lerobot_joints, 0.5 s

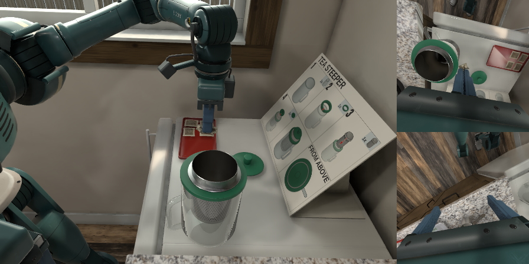R joints 114 51 -92 118 -69 98 -112, 370 -190 250, 0 0 -100, 0 100 0, 110. L joints 116 49 -103 98 -72 94 -118, 461 242 237, 0 -1 -100, -26 97 -1, 2. Torso joints 401. Base. Camera 570 -236 592, -21 77 -61, 96 29 4
{"right_j1.pos": 114.3, "right_j2.pos": 51.2, "right_j3.pos": -92.2, "right_j4.pos": 118.0, "right_j5.pos": -68.6, "right_j6.pos": 97.5, "right_j7.pos": -112.1, "right_grip.pos": 100, "left_j1.pos": 116.0, "left_j2.pos": 49.4, "left_j3.pos": -103.3, "left_j4.pos": 98.3, "left_j5.pos": -72.1, "left_j6.pos": 94.2, "left_j7.pos": -117.6, "left_grip.pos": 1, "t1.pos": 400.6, "forward.pos": 0.0, "left.pos": 0.0, "turn_left.pos": 0.0}

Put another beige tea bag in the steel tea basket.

{"right_j1.pos": 114.3, "right_j2.pos": 51.2, "right_j3.pos": -92.2, "right_j4.pos": 118.0, "right_j5.pos": -68.6, "right_j6.pos": 97.5, "right_j7.pos": -112.1, "right_grip.pos": 100, "left_j1.pos": 112.6, "left_j2.pos": 35.5, "left_j3.pos": -101.1, "left_j4.pos": 87.8, "left_j5.pos": -71.4, "left_j6.pos": 92.6, "left_j7.pos": -114.2, "left_grip.pos": 0, "t1.pos": 400.6, "forward.pos": -0.2, "left.pos": -0.1, "turn_left.pos": 0.0}
